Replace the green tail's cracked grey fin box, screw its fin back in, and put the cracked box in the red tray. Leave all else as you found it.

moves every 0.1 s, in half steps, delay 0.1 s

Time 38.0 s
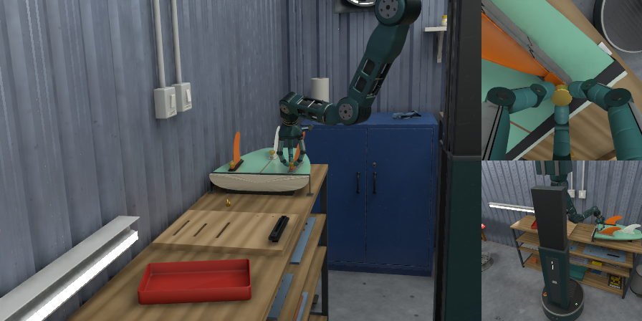C513 R541621746501600499507499400019t500482651i515509652m484509652e587565683

R499498502501434503500t500499500i501500500m499500500
R499500502502462501500t500499500i501501500
R499500502500488500500t500498500i501501500m499501500
Rt500497500i502501500m499501500
Rt500497500i502501499m498501499
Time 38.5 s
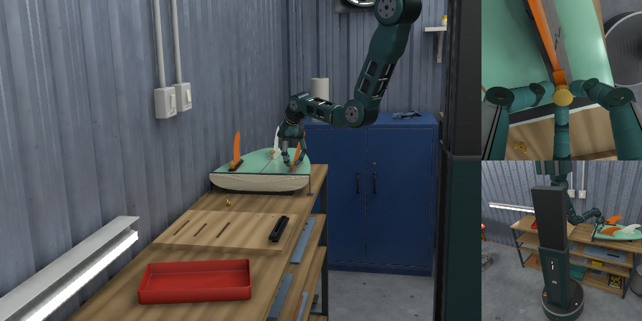C513 R541621747500600500546500411025t500480651i518510652m481511653e592567681

Rm498501499
Ri502501500
R501502498t500498500i503502500m499501500
R501502496t500498501i502501501m499501501
Rt500498501
hold
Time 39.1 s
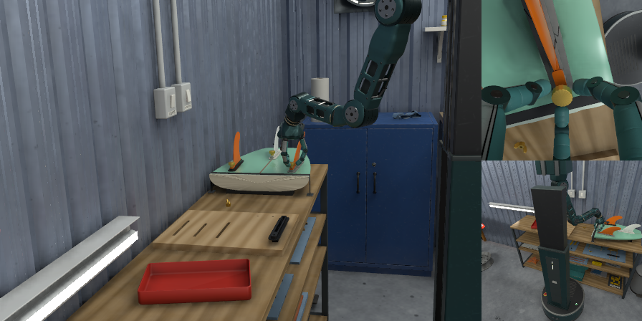C513 R541621747500600500546500411033t500476652i521512653m479512653e592567681

Ri501500500
hold
R502500501500514500500
R502500501500538500500
R498500499500566500500
R498498499500590500500
R498498499500604500500
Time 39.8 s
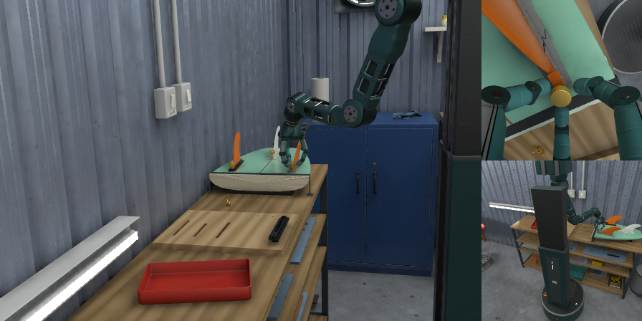C513 R541621746500600500511500401033t500476652i522512652m479512653e588566682

R497498501500610500500
R497498501502610501500
R499498502501610503500
R500500500501610503500
R500500500499610502500
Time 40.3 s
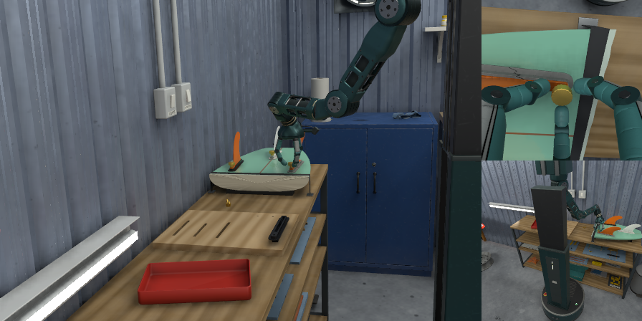C513 R541621747498600501420499440033t500476652i522512652m479512653e575556692

R500498500499610504500
R499498502499610504500
R499500502499610502500
R502498501497608501500
R502498501497608503500
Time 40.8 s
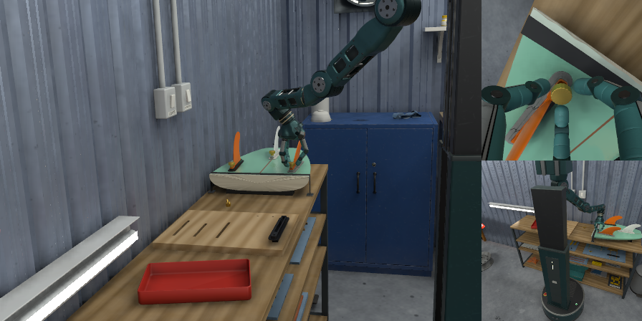C513 R541621747498600503408497540033t500476652i522512652m479512653e568540707

R502500501497610503500
R502500501497610503500
R502500501497610503500
R503500499497610503500
R503500499497610503500
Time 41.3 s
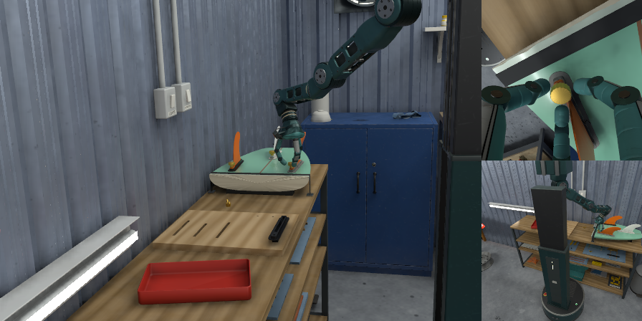C513 R541621747498600503488497599033t500476652i522512652m479512652e577544710

R500502500497610501500
R500502500497608501500
R501500498497608501500
R501500498497610501500
R501500498497610501500
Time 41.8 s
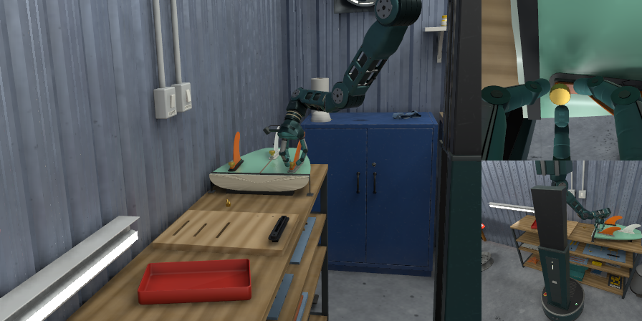C513 R541621747499600502573499568033t500476652i522512652m479512653e587556701

R501502498498610499500
R501502498498610499500
R503504499500610500500
R500502500500598500500t500505500i496498500m504497500
R500500500500578500500
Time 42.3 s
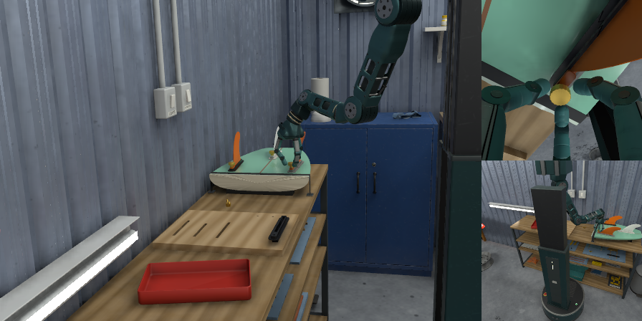C513 R541621747500600500592500462032t500476652i521512652m479512653e594567684

R498500499502550501500t500505500m505497500
R498500499502522501500t500504500i496498500m504498500
Rt500502499i498499499m504498498
Rt500505497i494497497m508496496
R500502500
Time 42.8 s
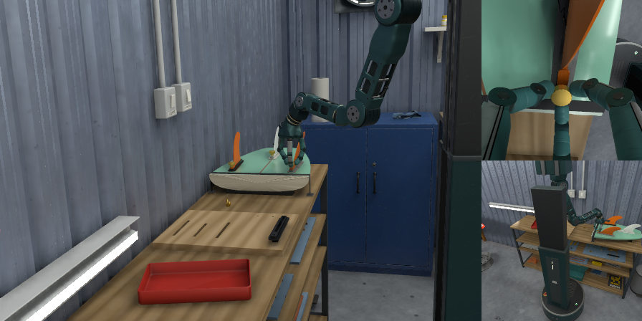C513 R541621747500600500576500435023t500481653i516509652m482510653e594567682

R500500500498486499500t500506497i494496497m509495495
R500500500498462499500t500507497i493496496m510494495
R502500501500434500500
R502500501500408500500
R502500501500394500500t500508496i492495496m511494494
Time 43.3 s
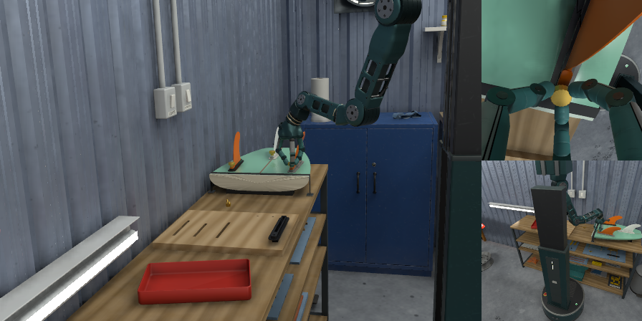C513 R541621747500600500594500467020t500481652i515509651m484509652e594565687

R502500501502392501500t500509496i490494495m512493493
R502500501502390501500t500511495i489493494m514492492
R502498501502390501500m513492493
R502498501502390501500
R502498501503388499500
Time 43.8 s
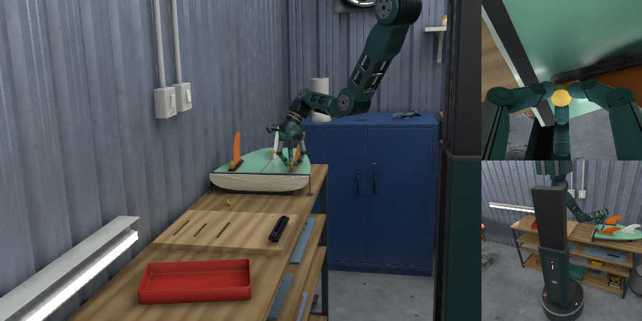C513 R541621747499600503583499556020t500482651i515509651m484509651e589559698

R502498501503390497500
R502498501501390496500
R502498501501390496500
R502498501504390495500
R502498501504390495500
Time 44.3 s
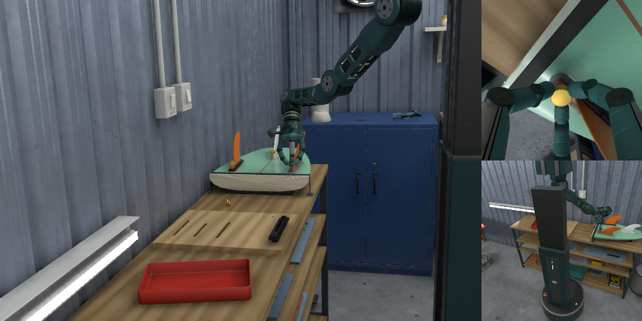C513 R541621746497600503493497600020t500482651i515509651m484509651e577543710

R502498501504390495500
R502498501503390497500
R502498501503390497500
R501498503503390497500
R501500503504390495500
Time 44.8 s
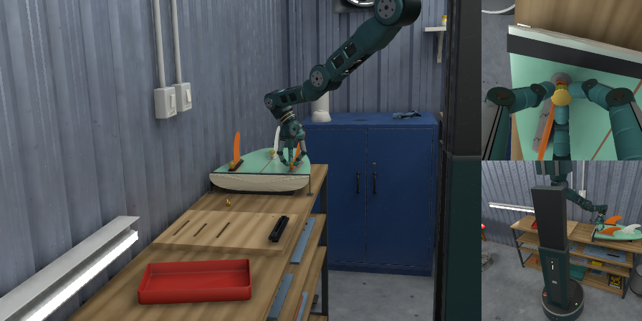C513 R541621746497600502406496534020t500482651i515509651m484509652e569544703

R501500503504390495500
R499498502501390496500
R499500502501392496500
R501500503501392496500
R502498501501390498500
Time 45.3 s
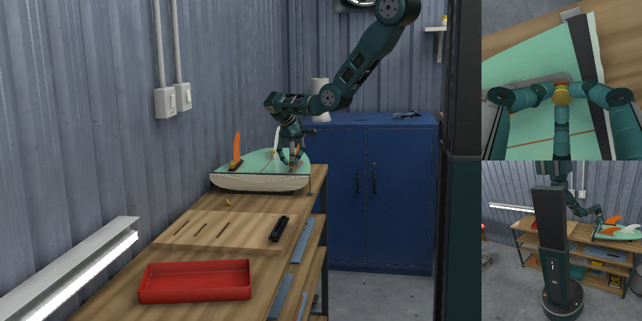C513 R541621746499600501424500436020t500482651i515509651m484509652e578559689

R500500500501390498500
R500500500498390499500
R502500501500390500500
R502500501502402501500t500505498i494496497m507496497
R502498501502422501500t500499500i500500501m501500500
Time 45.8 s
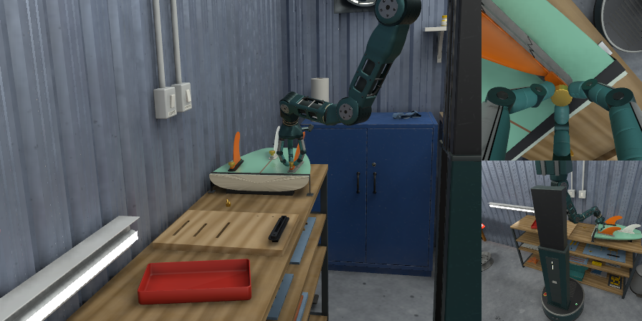C513 R541621746500600500516500401020t500482651i515509651m484509652e590567681

R502498501500448500500i501501500m499500500
R499500502500478500500t500499500i502501500m499501500
Rt500498499i502501499m499501499
Rt500497500i502501500m498501500
Rm499501499
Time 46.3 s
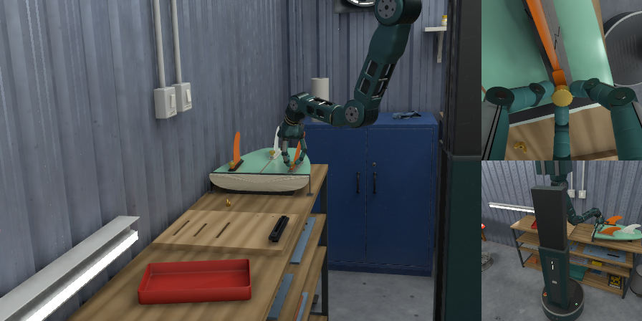C513 R541621747500600500546500411024t500480652i517510651m482511652e592567681

R501500498500514500500
R501500498498538499500t500499500i501501500m499501500
R501500498498566499500t500498501i502501501m498501501
R500500500500590500500t500498501i502501501
R498500499500604500500t500498501i502501501
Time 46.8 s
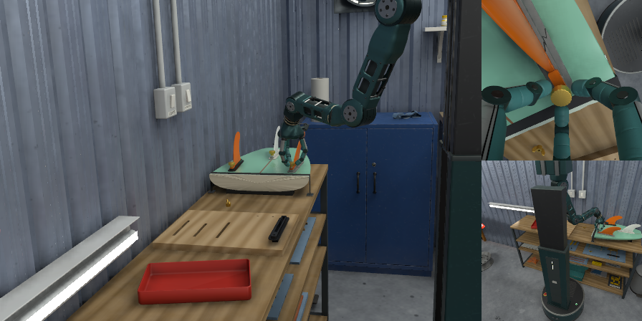C513 R541621746500600499511499401030t500477652i519511652m480512652e588566682

R498498499502610501500
R497498501502610501500
R497498501501610503500
R500498500501610503500
R500500500499610502500
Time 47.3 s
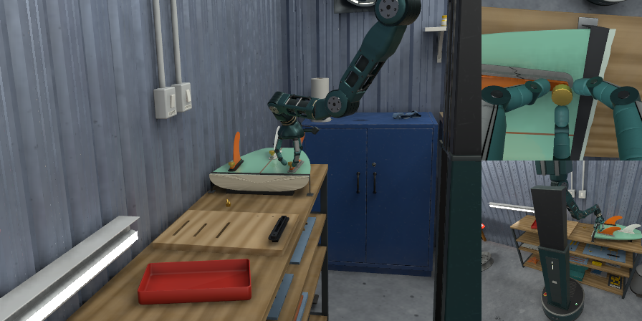C513 R541621746499600501426500432032t500476653i521512652m479512652e577558689

R499500502499610504500
R501498503499610504500
R502498501497608503500
R502498501497608501500
R502500501497610501500
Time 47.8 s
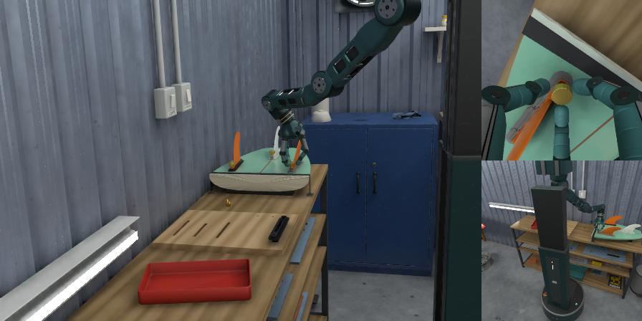C513 R541621746497600502405497530032t500476653i521512652m479512652e569543704

R500500500497610503500
R500500500497610503500
R502500501499610504500
R502500501499608504500
R503500499497608503500
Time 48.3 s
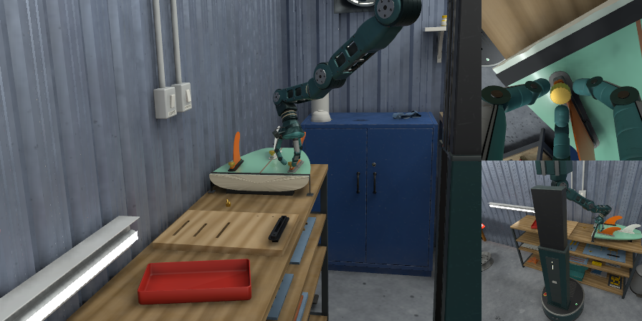C513 R541621747498600503488497599032t500476653i521512652m479512652e577544710

R500500500497610503500
R501502498497610501500
R501502498496610501500
R501500498496610501500
R501500498498610499500
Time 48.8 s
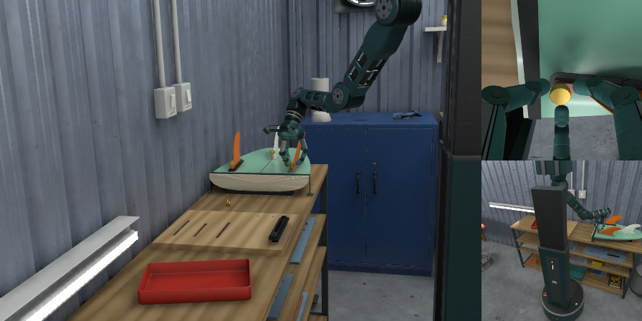C513 R541621747500600501580499560032t500476653i521512652m479512652e589559698

R501502498498608499500
R501502498500608500500
R503502499500610500500i501501500
R500502500499598502500t500505500i496498500m504497500
R498502499500578500500
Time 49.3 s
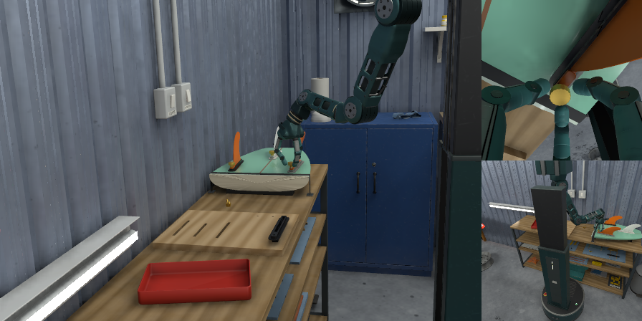C513 R542621747501600500596499470032t500476653i521512652m479512652e594566686

R498500499502552501500t500505500m505497500
R498500499502522501500t500504500i496498500m504498500
Rt500504498i496497498m505497497
Rt500506497i493496496m509495495
Rt500505497m508496496
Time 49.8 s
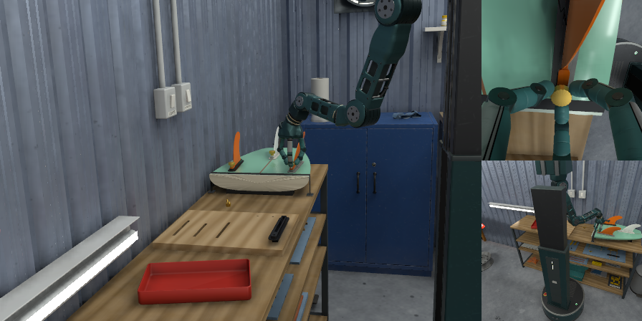C513 R541621747500600500576500435022t500481652i516509652m483510653e594567682

R500500500500486500500t500507497i493496496m509495495
R500498500500462500500i493496496m510494495
R500498500498434499500
R502500501498410499500t500507497
R502500501500396500500i492495496
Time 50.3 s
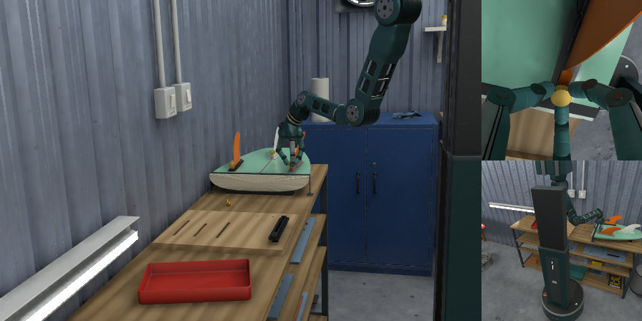C513 R541621747500600500591500459020t500482652i515509651m484509652e594566685

R502498501502390501500t500509496i491495495m511493494
R503498499502388501500t500510495i489494494m513492493
R503500499502390501500t500511495m514492493
R502498501502390501500m513492493
R502498501503390499500m513492493
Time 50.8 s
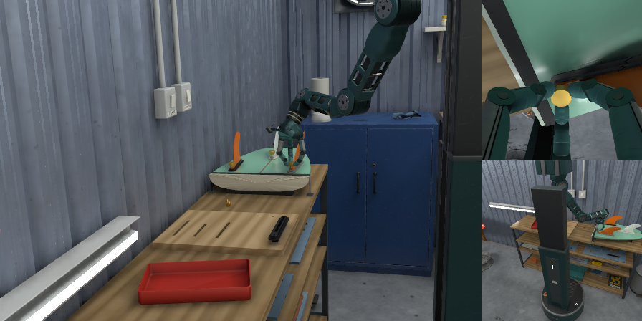C513 R541621747499600502576500564020t500482652i515509651m484509652e587556701

R502498501503390497500
R502498501503390497500
R502498501503390497500
R502498501501390496500
R502498501501390496500
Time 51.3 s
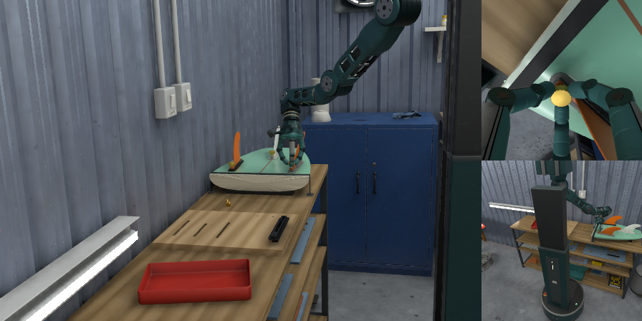C513 R541621746498600503482497598020t500482652i515509651m484509652e573540712

R502498501503390497500
R502500501503390497500
R501500503503390497500
R499500502503392497500
R499500502503392497500
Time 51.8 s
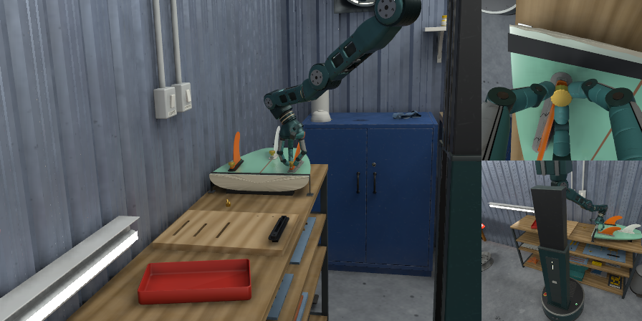C513 R541621746497600502406497534020t500482652i515509651m484509652e569544704

R501500503503390497500
R502500501501390496500
R500498500501390496500
R499500502501390496500
R502500501501392498500
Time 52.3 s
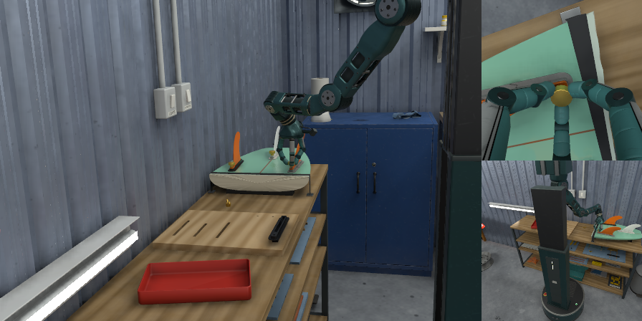C513 R541621746499600500424499435019t500482652i515509651m484509652e578559689

R500500500501392498500
R500500500501390498500
R502500501500390500500
R502500501500402500500t500505498i494496498m507496497
R502500501500422500500t500501500i499500500m501500500
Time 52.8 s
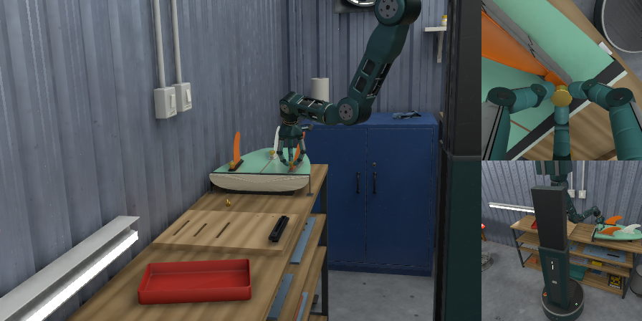C513 R541621747500600500507500400019t500482652i515509651m484509652e588566682

R500500500502450501500t500499500i501500500m499500500
R500500500502478501500t500498500i501501500m499501500
Rt500498499i502501499m499501499
Rt500497499i502501499m498501499
Rt500498500i502501500
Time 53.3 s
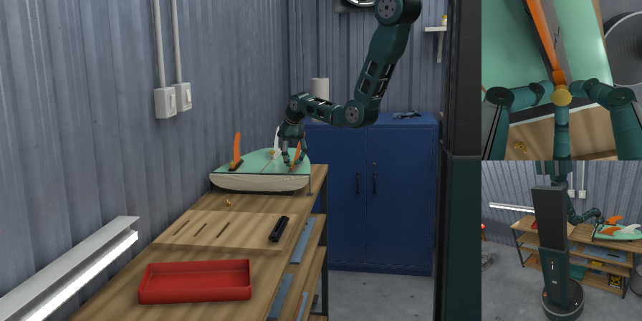C513 R541621747500600501546501411025t500479652i517510651m482510652e592567681

Rt500498500m498501500
R500500500498514499500t500498501i502501501m498501501
R500500500498538499500i502501501
R500500500500566500500t500498501i502501501
R500500500500592500500i502501501
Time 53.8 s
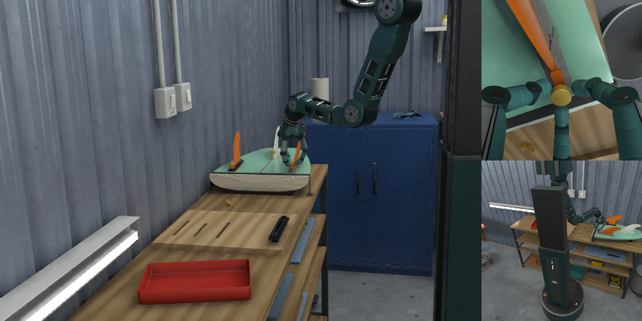C513 R541621747500600500534500406030t500477652i519511652m480512652e591567681

R498500499500606500500
R498500499502608501500
R497500501502610501500
R497498501501610503500
R500498500501610503500
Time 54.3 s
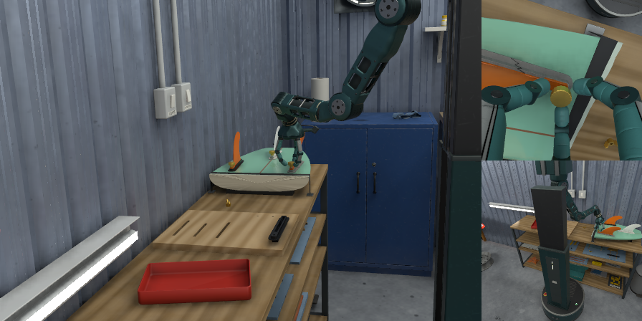C513 R541621747499600501433500425032t500475653i521512652m479512652e577558689

R500500500499610502500
R499500502499610504500
R499498502499610504500
R502498501499610504500
R502500501497610501500
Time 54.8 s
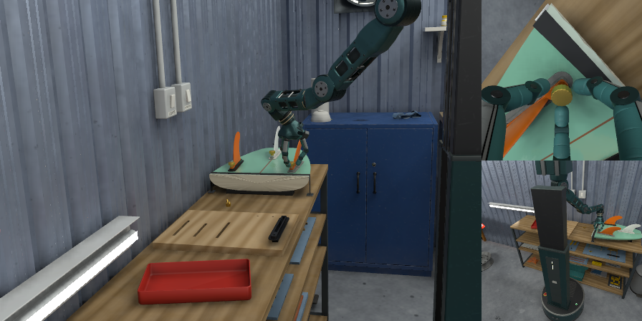C513 R541621747497600503402497520032t500475653i521512652m479512652e569544704

R502500501497610501500
R502498501497610503500
R503500499497610503500
R502500501497610503500m499501500
R502500501497610503500
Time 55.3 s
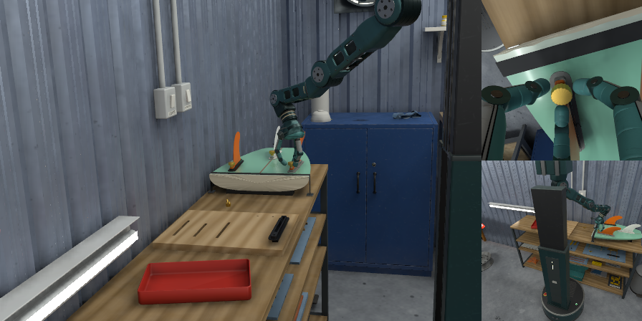C513 R541621747498600503469497595032t500475653i521512652m479512652e574541711

R500498500497610503500
R501496498497610503500
R501494498497610501500
R501490498497608501500
R503488499497610501500
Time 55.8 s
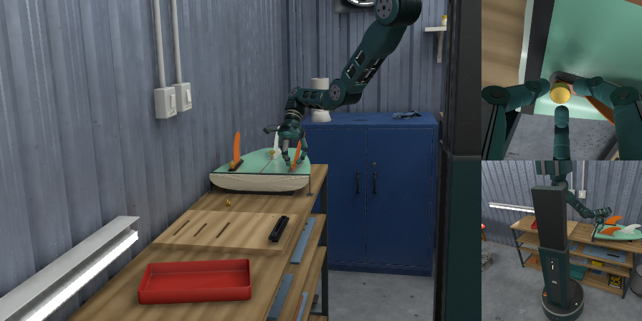C513 R541619747499600502567499574033t500475653i521512652m478513652e588557701

R501490498498610499500
R501492498498610499500
R502494501498598499500t500502499i498499499m502499499
R507498504499578502500t500507498i492495497m508495497
R513500512502550507500t500502499i498499499m502499499
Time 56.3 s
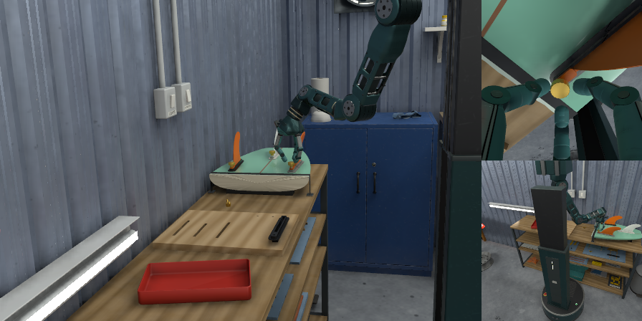C513 R542617747500600500600500492033t500476652i521512652m478512652e593564689

R518502523505522516500t500506498i493496497m507496497
R520504536505506518500t500498501i503502502m498501502
R519506546
R515508547t500501501i500500502m500500502
R510508541t500503501i497498501m503498501
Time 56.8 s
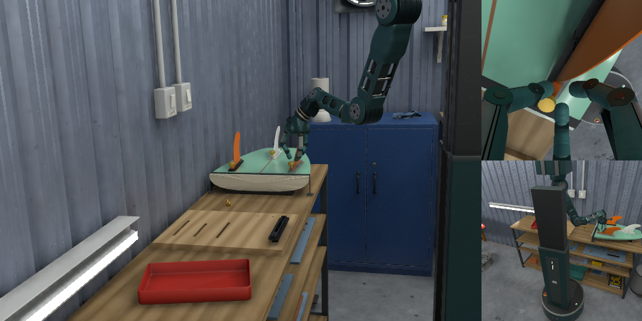C513 R546618756490599503595510469026t500479652i518510652m482510652e597565690

R507506530t500504500
R505502518t500504500i496497500m504498500
R504500508t500505500i495497500m505497500
Ri495497500m505497500
Rt500504501i495497500m505497500
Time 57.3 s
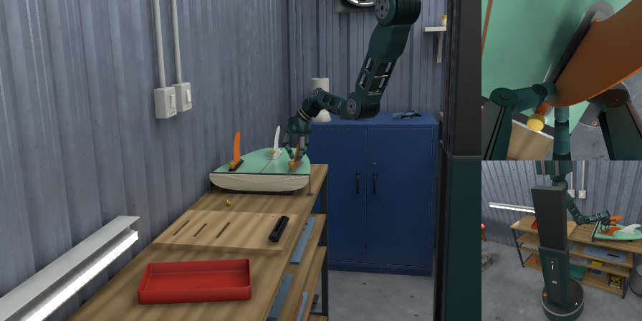C513 R548619762490599503595510470015t500484652i513508653m486508653e597563694

Rt500499500i499500500m505497500
Rt500499500i500500499m505497500
R500502500m505497500
Rt500506498i493496497m504497497
Rt500512495i486492493m510494492
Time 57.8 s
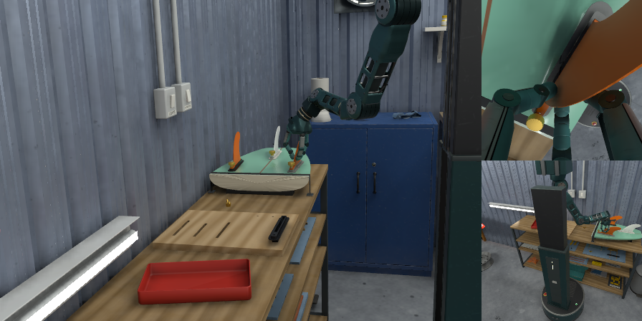C513 R548619762490599503595510470008t500485653i512507653m494504653e597563694

Rt500517492i480489488m516491487
Rt500516491m516491488
hold
R500496500
R500492500
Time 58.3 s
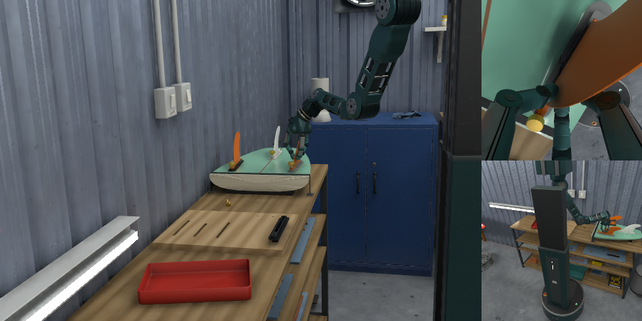C513 R548619762490599503595510469002t500487652i508504651m495503651e597563694

R500488500
R500488500
R500486500
R500482500t500516492m514491490
R501478498
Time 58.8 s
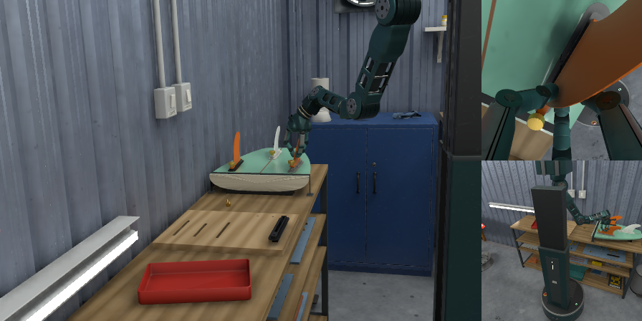C513 R548616762490599503595510469002t500487652i508504651m495503651e597563694

R501474498
R500470500m514491490
R500470500m514490490
R500482500m513490490
Rm513490490
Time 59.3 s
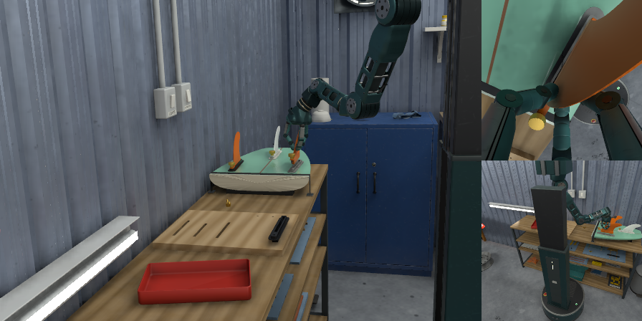C513 R548609762490599503595510470001t500487652i507504651m495503651e596563695

R500498500m513490490
Rm513490490
Rt499516491m513490490
Rm513490490
R498498499m513490490
Rt499516491m512490491
Rt499516491m512490491
Rt499516491m512490491
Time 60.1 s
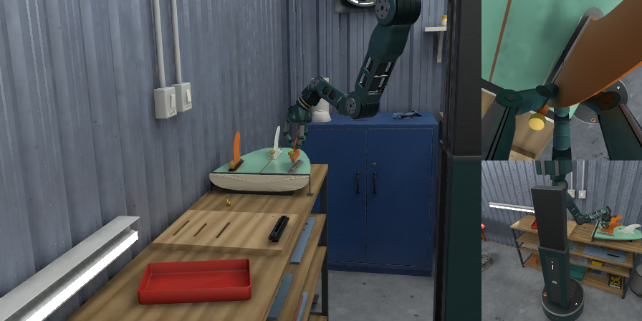C513 R548608762490599503595510470001t500487652i507504651m495503651e596563695

Rt499516491m512490491
Rt499516491m512490491
R494494498502490501500t499516491i483491489m512489491
R485486493502474501500t499517491m512489491
R473482485503458499500t499517491m512489491
R464486480505444497500t499517491m511489491
R456492473506432495500t499517491m511489491
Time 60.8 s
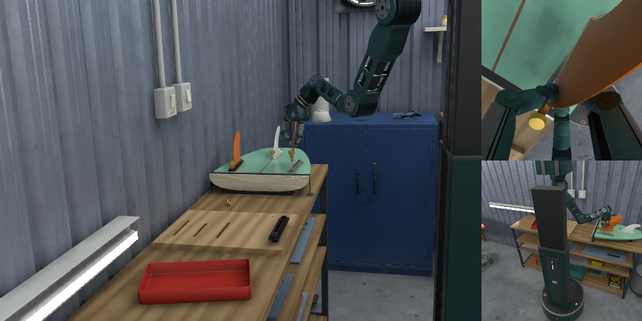C513 R544606760490599503599510493001t500487652i507504651m495503651e593560698

R451494470506422495500t499517491m511489491
R446498464506414495500t499517491m511489491
R444502459506408495500t499517491i483491489m511489491
R439504453504406493500t499517491i483491489m511489491
R439504449506404494500t499517490i483491489m511489491
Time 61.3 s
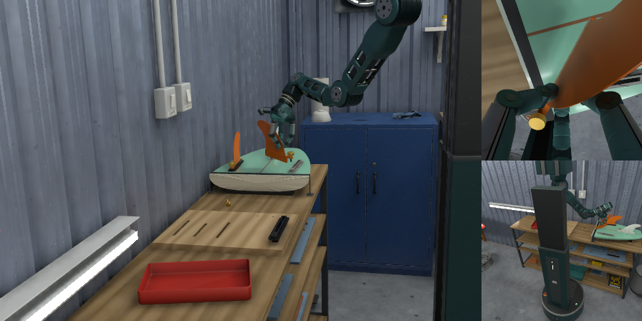C513 R529606750493600502574504567001t500487652i507504651m495503651e580549706

R439506443506404495500t499517490i483491489m511489491
R440508439506404495500t499517490i483491489m511489491
R442506433508404496500t499517490i483491489m511489491
R446506426509404497500t499517490i484491489m511489491
R449508423511406499500t499517490m511489491
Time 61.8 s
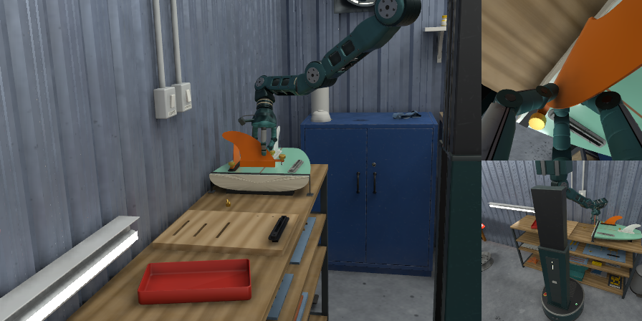C513 R512608734496600504491495600001t500488652i507504651m495503651e558533704

R452508420511406499500t499517490m510489491
R455506416509404497500t499517490m510489491
R458504413509404497500t499517491m510489492
R459502411508404496500t499517490i484492489m510488491
R464504409508404494500t499517491i484492490m510489492
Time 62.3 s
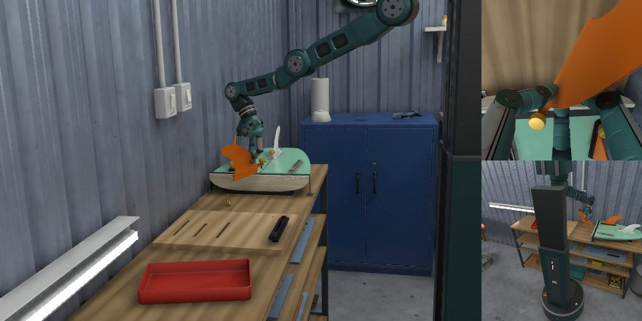C513 R499610711492599509416489553001t500488652i507504651m495503651e543527687

R464500409508404494500t499517490m511488491
R471504407509404492500t499517491i484492490m510488492
R470500409509404492500t499517491i484492490m510488492
R473502407509406490500t499517490i484492490m510488492
R475502408509406490500t499517490i484492490m511488491
